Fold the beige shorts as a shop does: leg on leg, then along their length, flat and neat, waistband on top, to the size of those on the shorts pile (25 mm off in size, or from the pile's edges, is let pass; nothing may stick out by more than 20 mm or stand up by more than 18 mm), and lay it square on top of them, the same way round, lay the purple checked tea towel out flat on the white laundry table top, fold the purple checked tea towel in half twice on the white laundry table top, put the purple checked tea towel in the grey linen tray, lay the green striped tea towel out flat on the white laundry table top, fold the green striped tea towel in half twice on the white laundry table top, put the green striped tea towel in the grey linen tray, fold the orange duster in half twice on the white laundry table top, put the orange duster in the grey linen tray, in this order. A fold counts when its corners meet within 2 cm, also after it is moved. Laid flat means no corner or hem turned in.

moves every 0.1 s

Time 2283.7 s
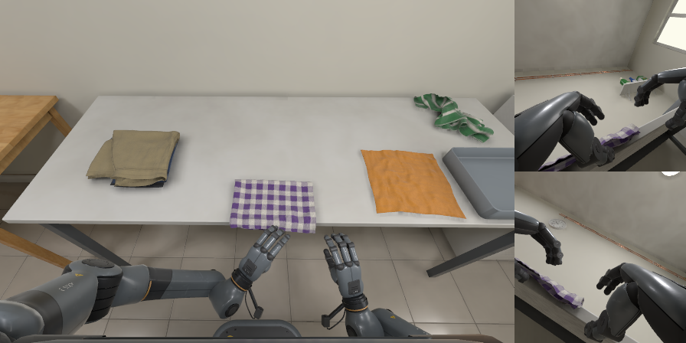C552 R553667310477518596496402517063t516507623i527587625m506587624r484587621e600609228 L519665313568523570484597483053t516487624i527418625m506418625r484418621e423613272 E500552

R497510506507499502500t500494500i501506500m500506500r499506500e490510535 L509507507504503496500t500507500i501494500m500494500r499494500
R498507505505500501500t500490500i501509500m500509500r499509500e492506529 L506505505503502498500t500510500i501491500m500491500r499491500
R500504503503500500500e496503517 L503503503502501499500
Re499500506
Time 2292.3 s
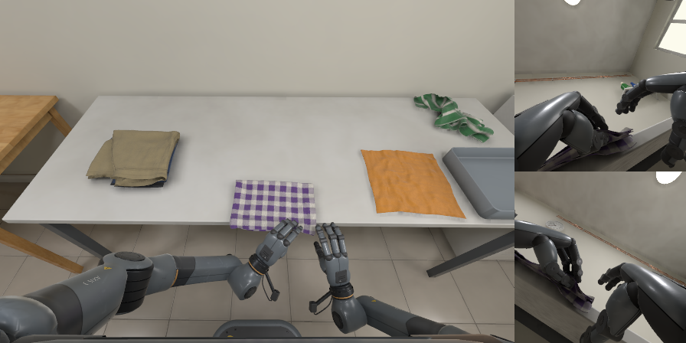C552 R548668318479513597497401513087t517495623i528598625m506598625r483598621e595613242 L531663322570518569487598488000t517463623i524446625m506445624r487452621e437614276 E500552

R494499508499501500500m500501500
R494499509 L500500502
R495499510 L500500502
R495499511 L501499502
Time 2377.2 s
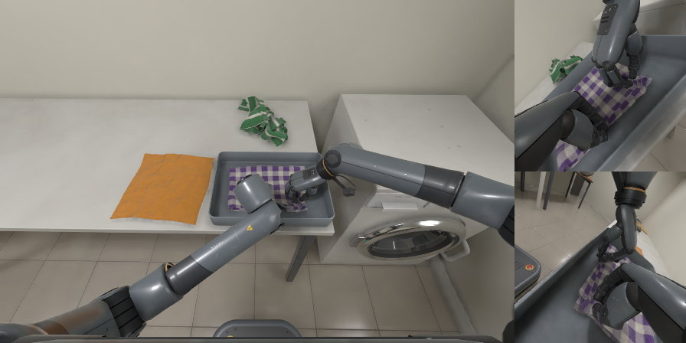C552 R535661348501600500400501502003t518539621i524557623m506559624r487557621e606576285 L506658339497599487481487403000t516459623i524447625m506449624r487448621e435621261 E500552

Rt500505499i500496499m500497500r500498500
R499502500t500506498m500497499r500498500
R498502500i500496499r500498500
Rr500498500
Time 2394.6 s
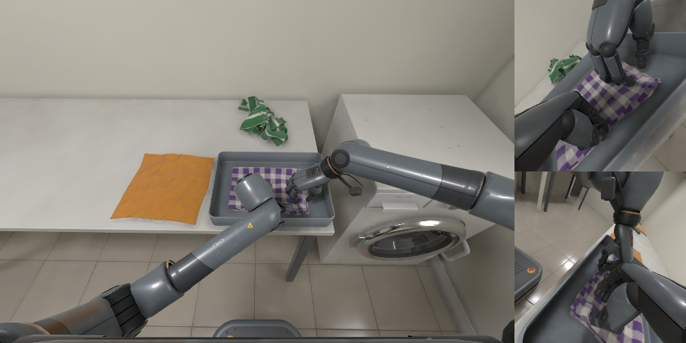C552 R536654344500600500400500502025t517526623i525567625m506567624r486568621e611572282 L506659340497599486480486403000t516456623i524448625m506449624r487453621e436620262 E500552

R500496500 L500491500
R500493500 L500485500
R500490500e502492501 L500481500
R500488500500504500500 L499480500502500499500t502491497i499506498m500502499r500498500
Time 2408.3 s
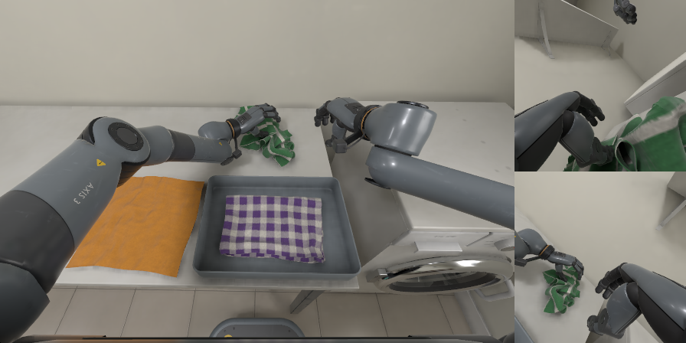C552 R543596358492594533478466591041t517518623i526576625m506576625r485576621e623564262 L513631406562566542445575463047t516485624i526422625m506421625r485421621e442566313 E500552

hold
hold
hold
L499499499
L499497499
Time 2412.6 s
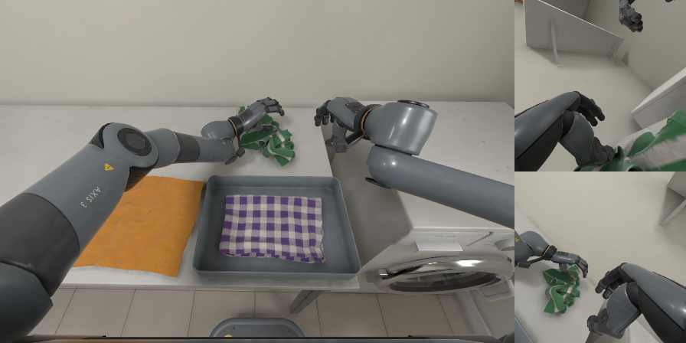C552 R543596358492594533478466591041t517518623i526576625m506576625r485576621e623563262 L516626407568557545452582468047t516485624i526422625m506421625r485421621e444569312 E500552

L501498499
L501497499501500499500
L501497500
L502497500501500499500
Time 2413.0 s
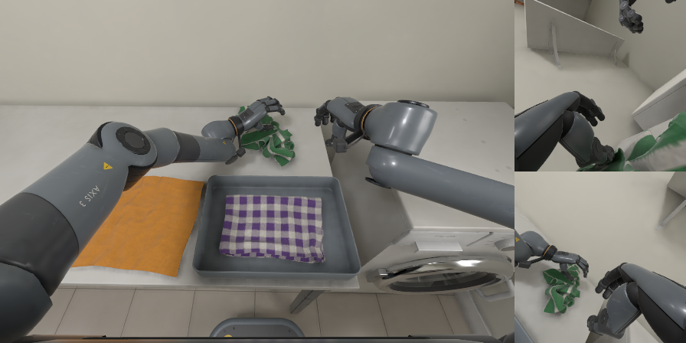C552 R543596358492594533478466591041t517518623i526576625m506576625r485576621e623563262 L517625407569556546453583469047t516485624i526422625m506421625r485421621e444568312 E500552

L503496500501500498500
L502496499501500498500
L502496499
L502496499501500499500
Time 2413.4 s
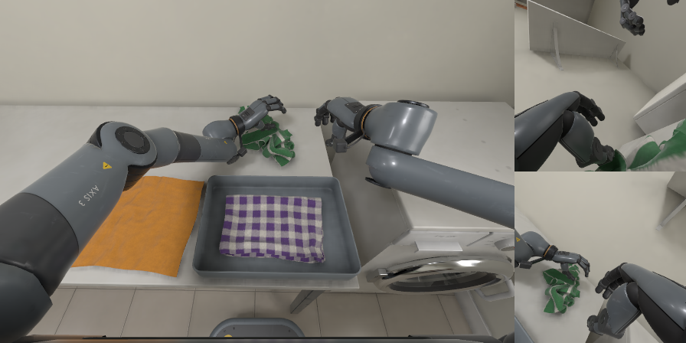C552 R543596358492594533478466591041t517518623i526576625m506576625r485576621e623563262 L518623407570554546455584470047t516485624i526422625m506421625r485421621e444568312 E500552

L502497499501500499500
L501497499501500499500
L501497500501500499500
L501498500
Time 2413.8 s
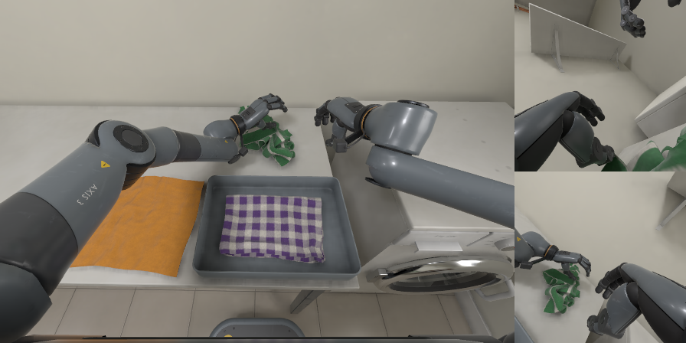C552 R543596358492594533478466591041t517518623i526576625m506576625r485576621e623563262 L519621406571552547456585471047t516485624i526422625m506421625r485421621e444568312 E500552

L502499499500500499500
hold
hold
hold
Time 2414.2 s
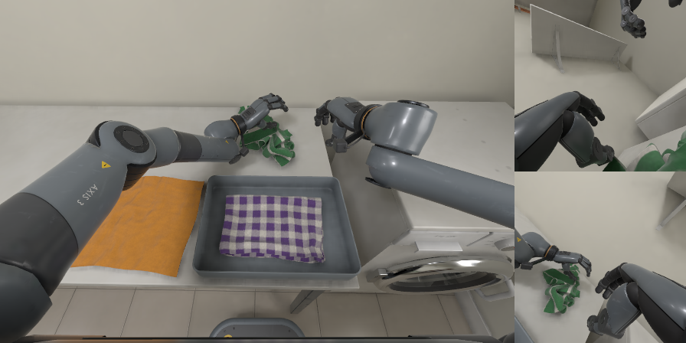C552 R543596358492594533478466591041t517518623i526576625m506576625r485576621e623563262 L519621406571552547457586471047t516485624i526422625m506421625r485421621e444568312 E500552

L498499499500500501500
L497499499499500502500
L495498499498500503500
L495499498497500504500
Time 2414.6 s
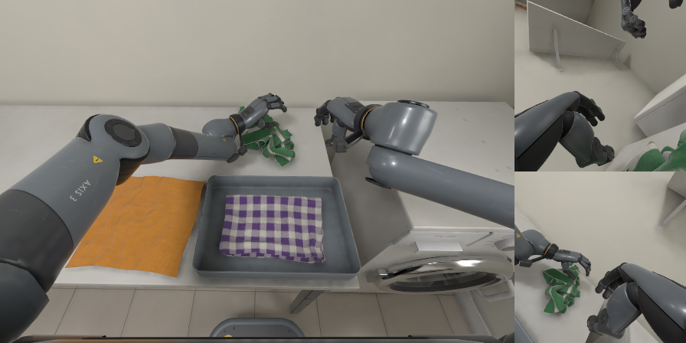C552 R543596358492594533478466591041t517518623i526576625m506576625r485576621e623563262 L518621406569555546454583470047t516485624i526422625m506421625r485421621e442565313 E500552

L494499499497500504500
L495501499497500504500
L496501500497500504500
L497502500497500504500
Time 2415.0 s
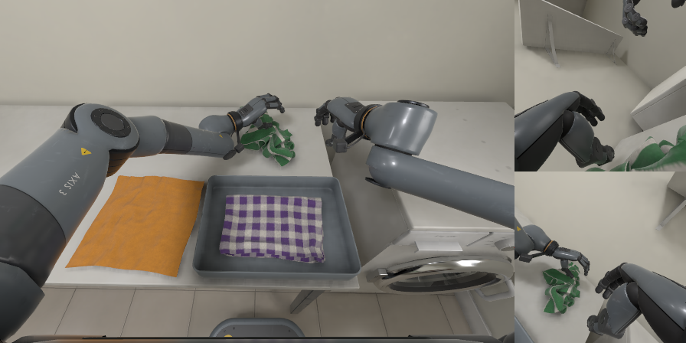C552 R543596358492594533478466591041t517518623i526576625m506576625r485576621e623563262 L516621405566561544449579466047t516485624i526422625m506421625r485421621e439561314 E500552

L497502500498500504500
L498502500
hold
hold
hold
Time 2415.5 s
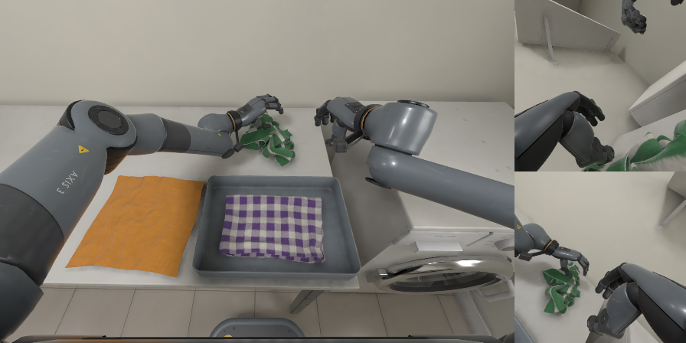C552 R543596358492594533478466591041t517518623i526576625m506576625r485576621e623563262 L515622406564564543447577465047t516485624i526422625m506421625r485421621e439560314 E500552

L499501500499501501500
L498502501499503501500
L496503503499504501500
L495505503499504502500
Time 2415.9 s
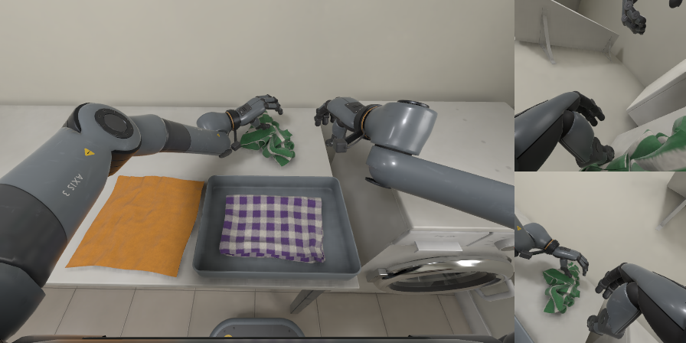C552 R543596358492594533478466591041t517518623i526576625m506576625r485576621e623563262 L514623406565565540444576466047t516485624i526422625m506421625r485421621e440561314 E500552

L496506502499504502500
L497506501499504502500
L500506501499503502500e506515497
L501506501499502501500e505516496
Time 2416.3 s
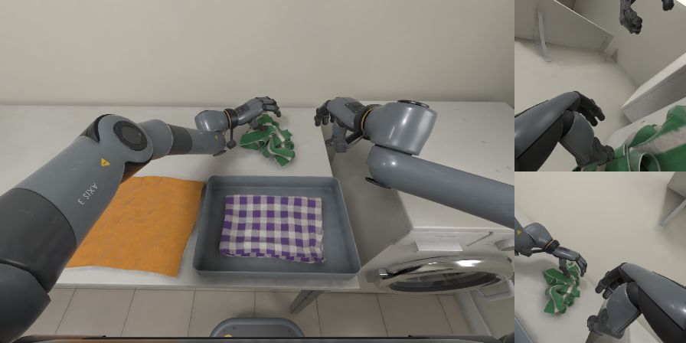C552 R543596358492594533478466591041t517518623i526576625m506576625r485576621e623563262 L513626407565568535440574468047t516485624i526422625m506421625r485421621e443567313 E500552

L500507501499502501500e508516495
L500506501e508516496
L501507501499501501500e510517494
L500508500499501502500e513518493
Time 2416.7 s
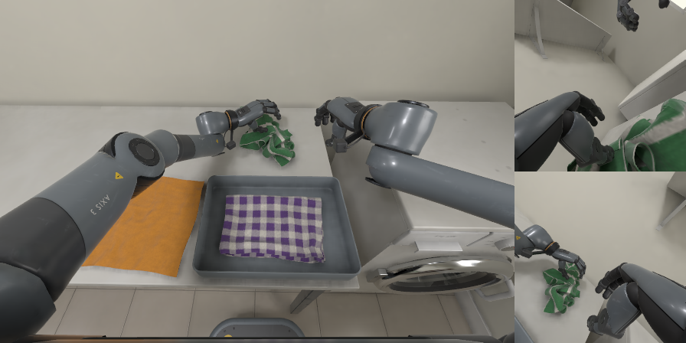C552 R543596358492594533478466591041t517518623i526576625m506576625r485576621e623563262 L513629407564570532438572468047t516485624i526422625m506421625r485421621e447574310 E500552

L500509499499500502500e515514494
L501506499e516510496
L502502500e512508497
L501501500501500500500e506505498
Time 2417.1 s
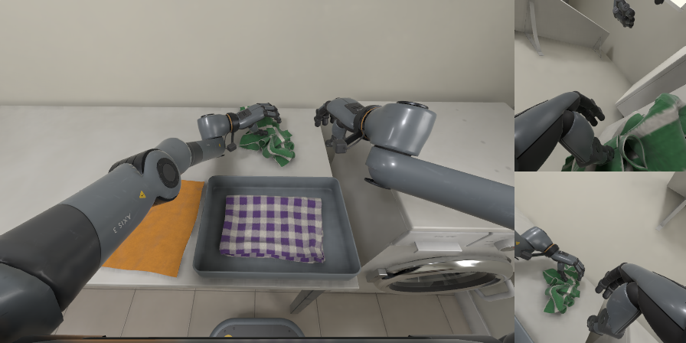C552 R543596358492594533478466591041t517518623i526576625m506576625r485576621e623564262 L514632407563571531437571468047t516485624i526422625m506421625r485421621e453579308 E500552

L500502500e501499501
L501501499e499494504
Le499495503
L500500500
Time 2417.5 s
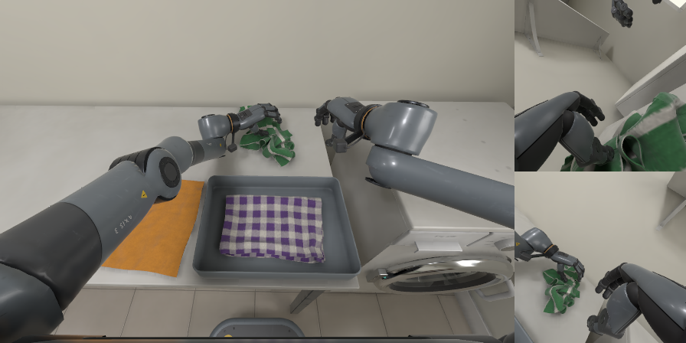C552 R543596358492594533478466591041t517518623i526576625m506576625r485576621e623564262 L514632407563571532437571468047t516485624i526422625m506421625r485421621e453577308 E500552

hold
hold
hold
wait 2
L499499500e496492504
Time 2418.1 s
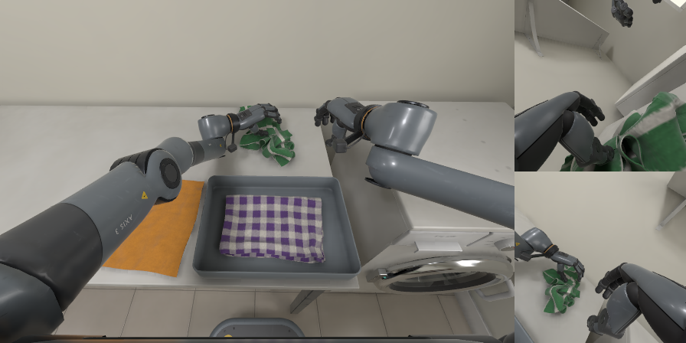C552 R543596358492594533478466591041t517518623i526576625m506576625r485576621e623564262 L514632407563571532437571468047t516485624i526422625m506421625r485421621e453578308 E500552

L498498501500499500500e493486507
L497497501500498500500e491482507
L499496500500498499500e490482506
L499496499500497499500e490483507
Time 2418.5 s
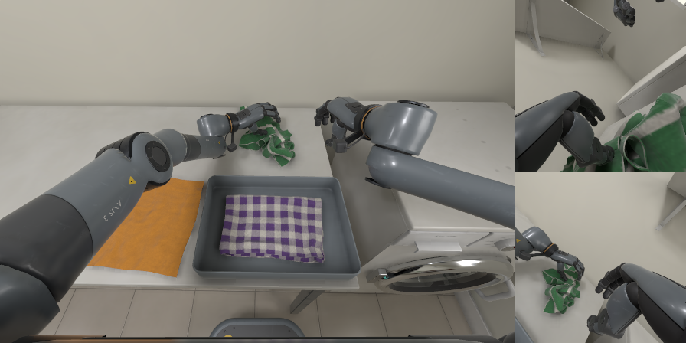C552 R543596358492594533478466591041t517518623i526576625m506576625r485576621e623563262 L513631407563570533438571467047t516485624i526422625m506421625r485421621e450571311 E500552

L500497499501497499500e491488504
L502498500501497500500e494493503
L504500500500498500500e495497500
L503499501500497500500e495497502
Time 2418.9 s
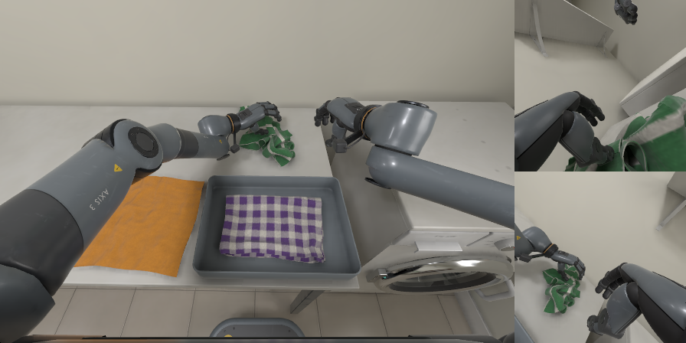C552 R543596358492594533478466591041t517518623i526576625m506576625r485576621e623564262 L514630407562570537440572465047t516485624i526422625m506421625r485421621e446567313 E500552

L502499500500497499500e494497501
L501497500501498498500e494498499
L500496499501498498500e493498501
L500496500501498499500e493497501
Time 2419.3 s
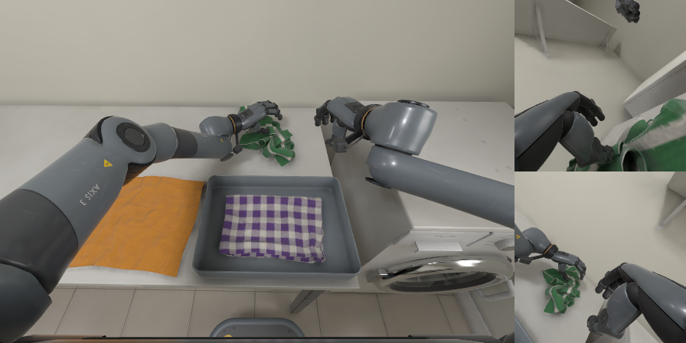C552 R543596358492594533478466591041t517518623i526576625m506576625r485576621e623563262 L515629407562568540443573463047t516485624i526422625m506421625r485421621e444566313 E500552

L500496500
L501496500
L501495500
L501496500
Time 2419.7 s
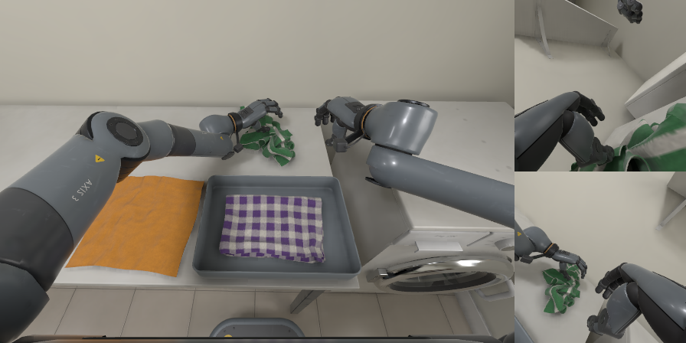C552 R543595358492594533478466591041t517518623i526576625m506576625r485576621e623563262 L515627407561568541444574463047t516485624i526422625m506421625r485421621e442564313 E500552

L502497500
L502497500
L502497500
hold
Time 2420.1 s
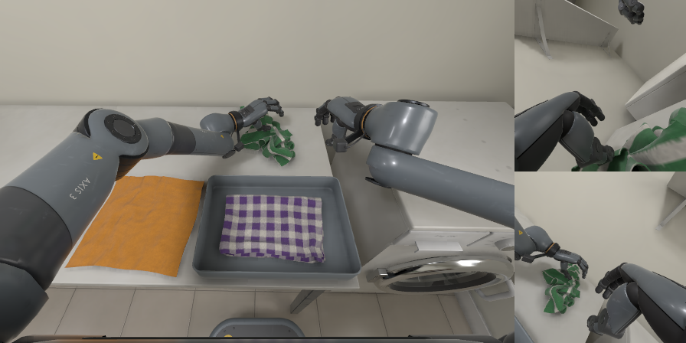C552 R543595358492594533478466591041t517518623i526576625m506576625r485576621e623563262 L516626407561568541444574463047t516485624i526422625m506421625r485421621e442563313 E500552

L501499500
hold
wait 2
L498499500500500499500
L495498499
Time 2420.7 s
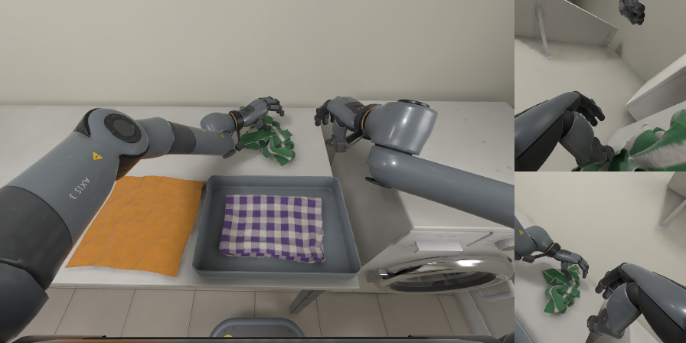C552 R543595358492594533478466591041t517518623i526576625m506576625r485576621e623563262 L516626407562567541444574463047t516485624i526422625m506421625r485421621e442563313 E500552

L492496499
L491495499501500499500
L490496500
L490497500500500500500
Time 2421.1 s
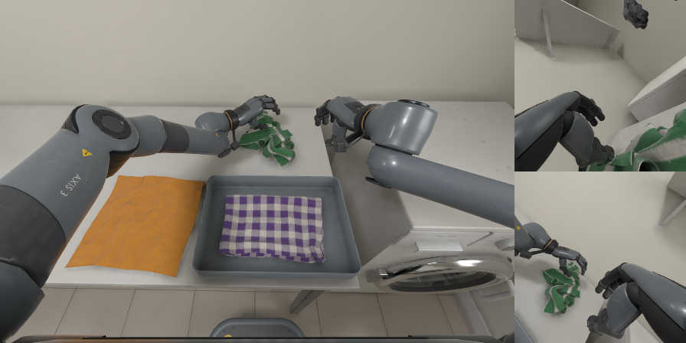C552 R543595358492594533478466591041t517518623i526576625m506576625r485576621e623563262 L512624407563566541445575463047t516485624i526422625m506421625r485421621e439561314 E500552

L490497501
L491498501
L494499500
L496499501
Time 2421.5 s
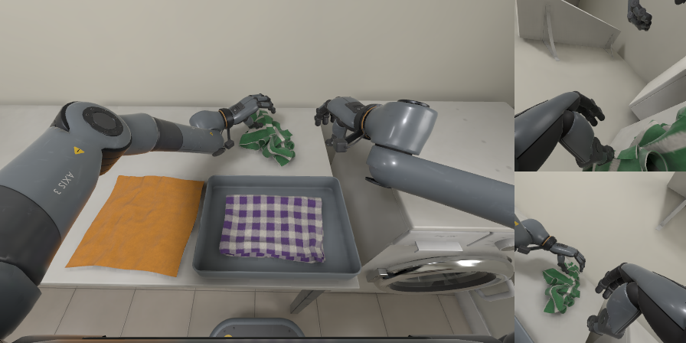C552 R543595358492594533478466591041t517518623i526576625m506576625r485576621e623563262 L508623408562567541445575463047t516485624i526422625m506421625r485421621e436560314 E500552

L498499501
hold
hold
R498500500 L498500499 B500500499
R497500500 L496500498500499500500 B501500496
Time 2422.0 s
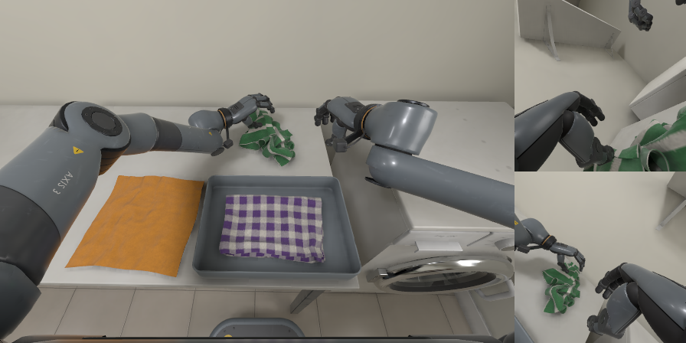C552 R543595358492594533478466591041t517518623i526576625m506576625r485576621e623564262 L507623408562567541445575463047t516485624i526422625m506421625r485421621e436560313 E500552

R496500499500499500500 L494499497e495493500 B503500492
R495500498 L493499496500499500500e494491500 B504500487
R494500497500498500500 L492500496500499500500 B505500484
R491500496500498500500 L488500494500498500500 B506500482
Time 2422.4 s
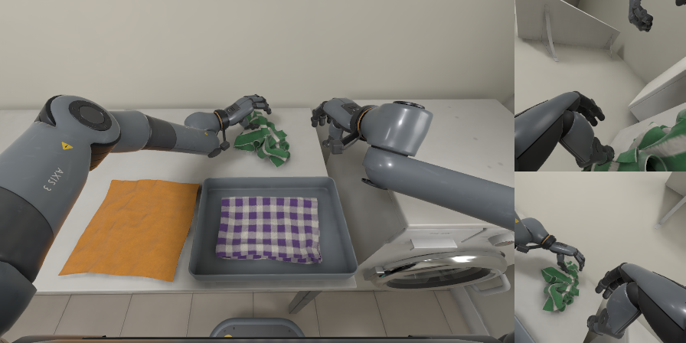C552 R541596357491594533476466591041t517518623i526576625m506576625r485576621e623565263 L504623406562566542445575462047t516485624i526422625m506421625r485421621e433557313 E500552

R487499497500497500500 L483499493500497500500 B507500480
R484500497500497500500 L479500493500497500500 B507500479
R483501498500497500500 L478501493500497500500 B506500479
R482500498500496500500 L476500492500496500500e482489495 B506500480
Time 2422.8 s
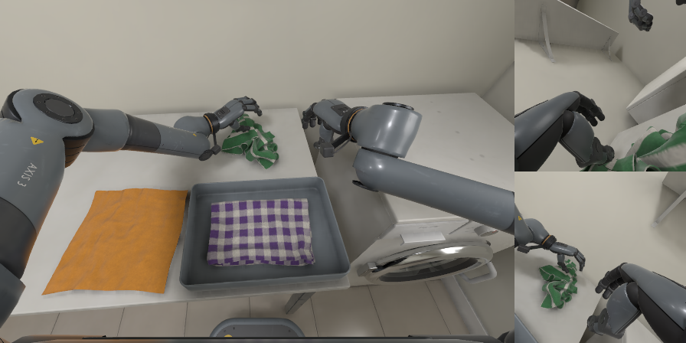C552 R534596356490594532472466590041t517518623i526576625m506576625r485576621e621568266 L496623403559566546447575460047t516485624i526422625m506421625r485421621e424554312 E500552

R483500498500496500500 L476500492500496500500 B506500482
R483499498500496500500 L477499493500497500500 B506500484
R484500499500497500500 L479500494499497500500 B504500487
R486500500500497500500 L481500495500497500500 B503500490
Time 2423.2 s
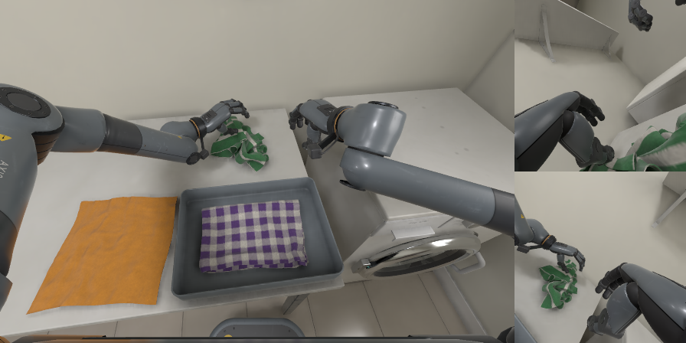C552 R527596355488594532467466588041t517518623i526576625m506576625r485576621e618571271 L485623400557567549450575456047t516485624i526422625m506421625r485421621e417550309 E500552

R488499499500497500500 L485499496500498500500 B502500494
R490499500500498500500 L488499497500499500500
R492500501 L490500498500499500500
R494500501500499500500 L492501499500499500500
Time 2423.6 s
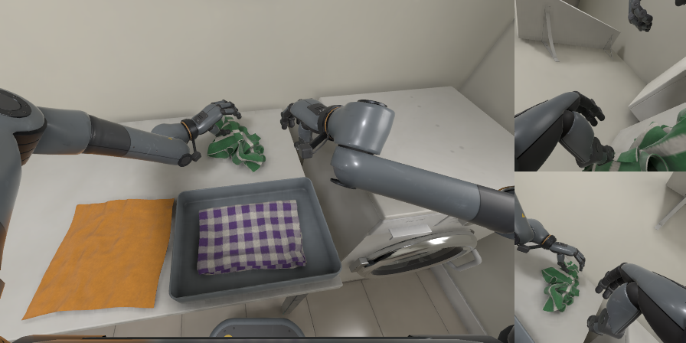C552 R522596355487594531464466587041t517518623i526576625m506576625r485576621e615573274 L479623399555566550451575455047t516485624i526422625m506421625r485421621e413549307 E500552

L495500499500499500500
R499500500 Le501498501
hold
L500500500
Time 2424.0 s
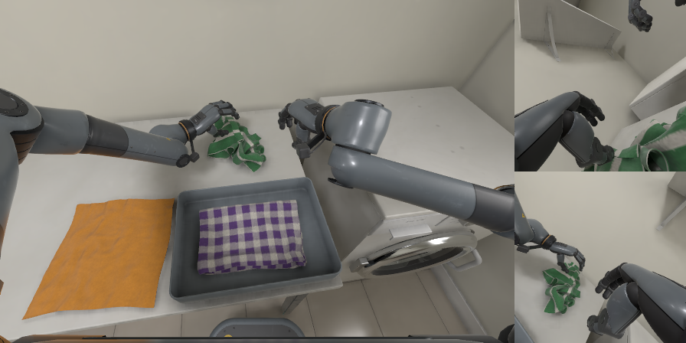C552 R521596355487594531463466587041t517518623i526576625m506576625r485576621e615573275 L478623399555566551451575455047t516485624i526422625m506421625r485421621e413549307 E500552

hold
L500500500
hold
L500500500
L498500501
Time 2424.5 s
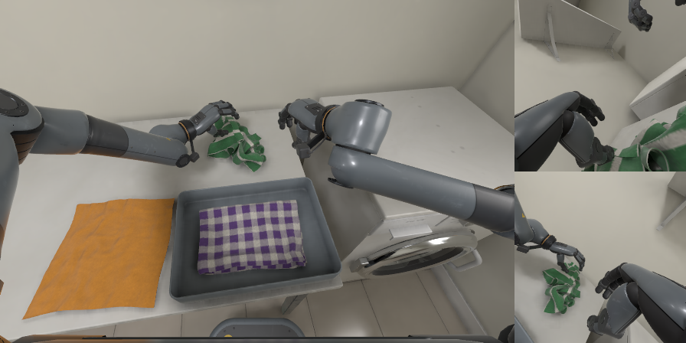C552 R521596355487594531463466587041t517518623i526576625m506576625r485576621e615573275 L478623399555566551451575455047t516485624i526422625m506421625r485421621e413549307 E500552

L496500503
L494501505501500499500
L494501506
L494501506501500499500
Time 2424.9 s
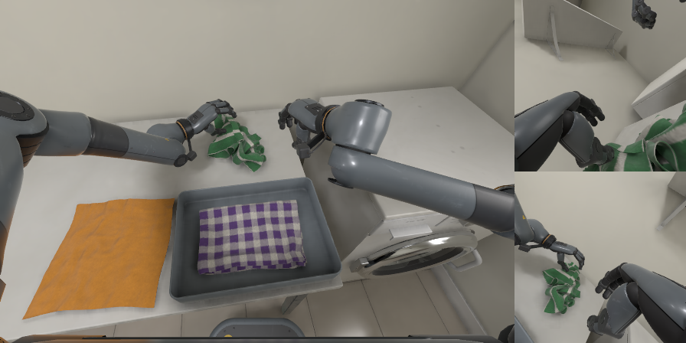C552 R521596355487594531463466587041t517518623i526576625m506576625r485576621e615573275 L475623402556565551452576456047t516485624i526422625m506421625r485421621e413550307 E500552

L495502506501500499500
L495502507
L495501507
L496502506
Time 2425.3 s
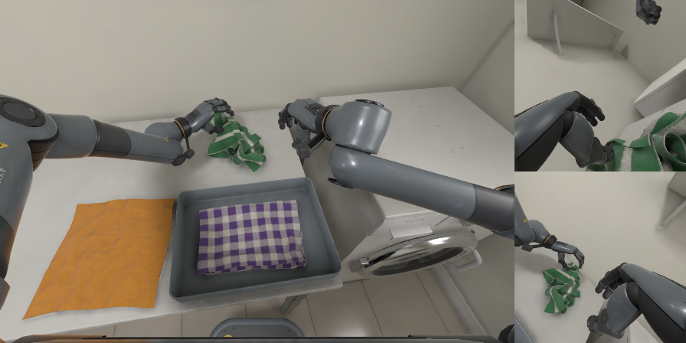C552 R521596355487594531463466587041t517518623i526576625m506576625r485576621e615573275 L473624404556565552453576456047t516485624i526422625m506421625r485421621e414553308 E500552

L498503506
L499502504
L498500503
hold
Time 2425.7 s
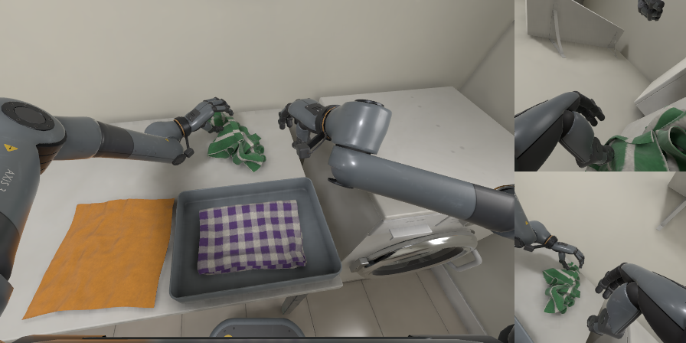C552 R521596355487594531463466587041t517518623i526576625m506576625r485576621e615573275 L472625406556565552453576456047t516485624i526422625m506421625r485421621e416555308 E500552

L500500500
hold
hold
L498499502501500499500
L496497503
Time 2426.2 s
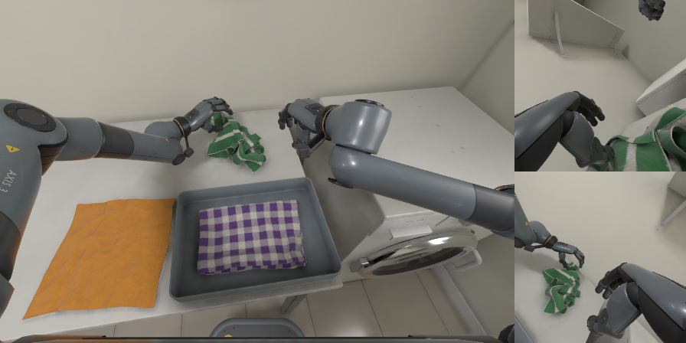C552 R521596355487594531463466587041t517518623i526576625m506576625r485576621e615573275 L472625407557564552453577457047t516485624i526422625m506421625r485421621e416556308 E500552

L495496505501500499500
L494496507502500499500
L496499508502500498500
L497500510
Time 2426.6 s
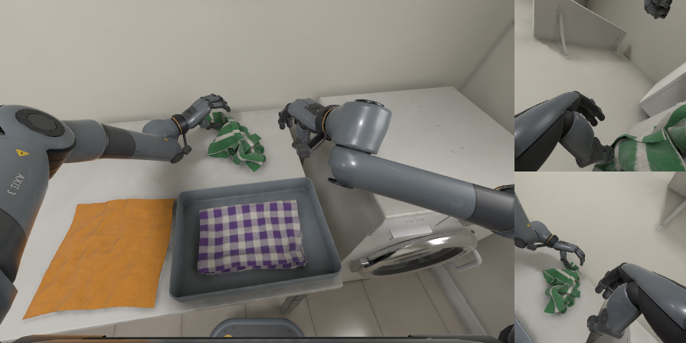C552 R521596355487594531463466587041t517518623i526576625m506576625r485576621e615573275 L470624410558561554455579458047t516485624i526422625m506421625r485421621e417558309 E500552

L498502511501500498500
L499505510502500498500
L500506508502500498500
L502505507
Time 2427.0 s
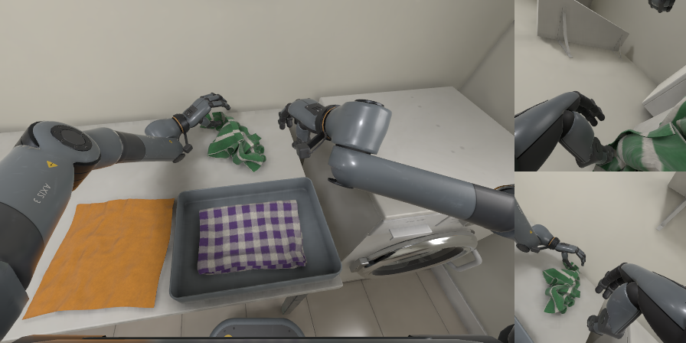C552 R521596355487594531463466587041t517518623i526576625m506576625r485576621e615573275 L470625414560559555457581460047t516485624i526422625m506421625r485421621e422566309 E500552

L503506505501499499500
L504506504
L504504503501500499500
L504502501
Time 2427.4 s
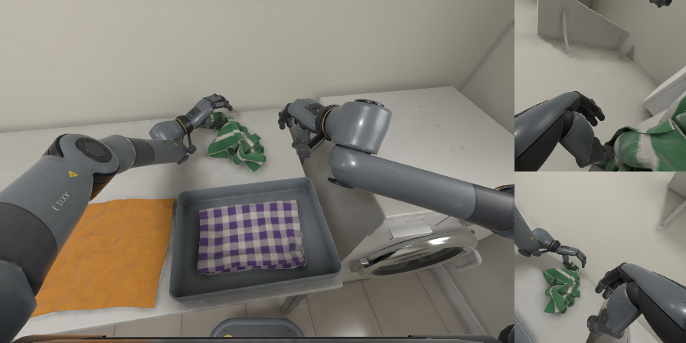C552 R521596355487594531463466587041t517518623i526576625m506576625r485576621e615573275 L472627416561557555458582461047t516485624i526422625m506421625r485421621e427572309 E500552

L502502500
L500501500
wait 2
R500499500 L500499500
Re500502501 Le497495502
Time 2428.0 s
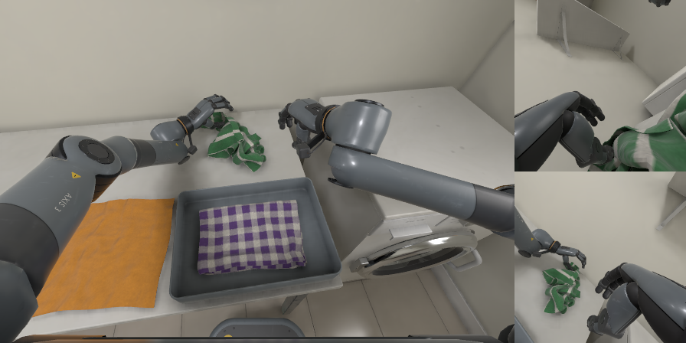C552 R521596355487594531463466587041t517518623i526576625m506576625r485576621e615573275 L472628416561557555458582461047t516485624i526422625m506421625r485421621e428572309 E500552

Re501505502 Le493494503
Re501507503 L500499500e490495503
Re501507504 Le490497502
Re500508504 Le491498501
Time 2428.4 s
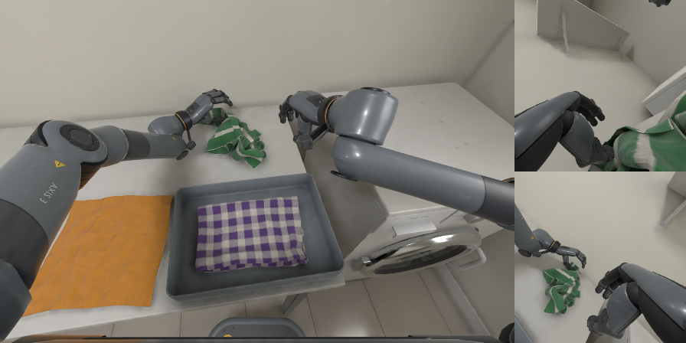C552 R521590355487594531464466587041t517518623i526576625m506576625r485576621e615570276 L472622416560557556458582461047t516485624i526422625m506421625r485421621e424565310 E500552

Re500508504 L500499500e492500501
Re500507503 L500500500e493501500
R500500499e500506502 Le495501500
L500500500
